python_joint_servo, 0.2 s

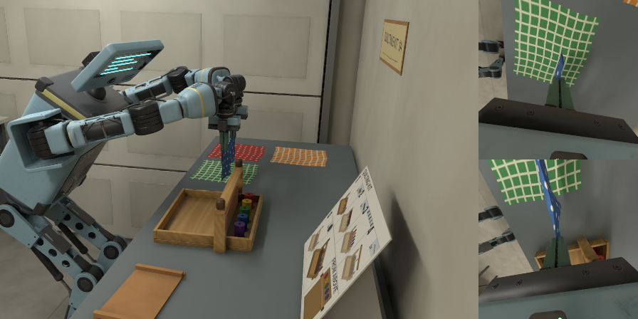R joints 138 -3 -88 43 99 -101 -40, 626 0 170, 0 0 -100, 100 -4 0, 2. L joints 148 21 -109 63 -66 92 126, 636 176 172, 0 1 -100, 100 -4 0, 2. Torso joints 301. Base. Camera 859 -1571 662, -10 94 -32, 99 12 3
right.servo_j([2.409, -0.057, -1.544, 0.754, 1.736, -1.761, -0.699])
right.gripper.move(0.002)
left.servo_j([2.587, 0.360, -1.911, 1.093, -1.146, 1.604, 2.199])
left.gripper.move(0.002)
torso.move(0.301)
base.move(0.000, 0.000, 0.000)

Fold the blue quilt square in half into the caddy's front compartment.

right.servo_j([2.409, -0.052, -1.543, 0.762, 1.737, -1.761, -0.696])
left.servo_j([2.588, 0.359, -1.910, 1.094, -1.146, 1.605, 2.201])
base.move(0.001, -0.010, 0.000)
